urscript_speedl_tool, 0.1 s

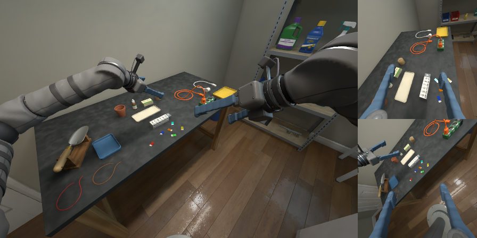R 117 251 309, -46 73 50, 89 41 22, 124. L -141 298 595, 32 57 76, 74 35 -58, 124. Camera 1435, 0 65 76, 100 0 0

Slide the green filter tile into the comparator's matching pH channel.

speedl(in_tool([0.000, 0.000, 0.000, 0.00, 0.00, 0.00]), a=5) # right
rq_move(0) # right
speedl(in_tool([-0.022, 0.135, 0.096, -0.65, -0.88, 0.71]), a=5) # left
rq_move(0) # left
